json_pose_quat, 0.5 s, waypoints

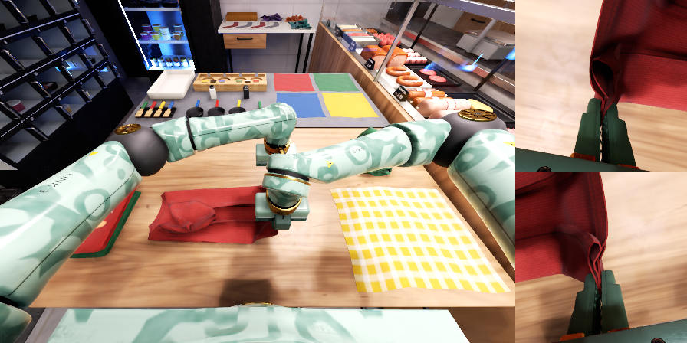R 320 -51 912, 0 -1 -100, 0 -100 1, 4. L 484 -51 904, -1 -1 -100, -1 100 -1, 4. Base. Head 0 52. Camera 148 0 1351, 62 0 -78, 0 -100 0
{"right": {"position": [0.320, -0.051, 0.912], "rotation": [0.003, 1.000, 0.000, 0.000], "gripper": 0.004}, "left": {"position": [0.484, -0.051, 0.904], "rotation": [0.006, 0.006, -1.000, 0.003], "gripper": 0.004}, "base": [0.000, 0.000, 0.000], "head": [0.002, 0.901]}

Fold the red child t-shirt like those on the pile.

{"right": {"position": [0.319, 0.004, 0.963], "rotation": [0.041, 0.999, -0.001, 0.000], "gripper": 0.000}, "left": {"position": [0.483, 0.004, 0.956], "rotation": [0.008, 0.006, -0.999, 0.045], "gripper": 0.001}, "head": [0.005, 0.901]}
